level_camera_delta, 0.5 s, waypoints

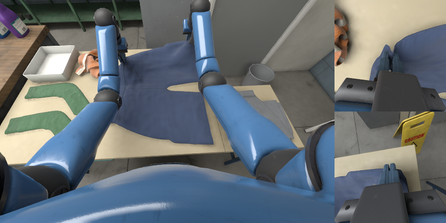R 122 455 734, -4 86 51, 100 1 7, 2. L -245 498 602, -1 98 18, 100 0 6, 11. Base. Camera 1377, 0 88 48, 100 0 0

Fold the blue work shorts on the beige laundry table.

R500489493500500500498 L500499500501500500495 B500500500
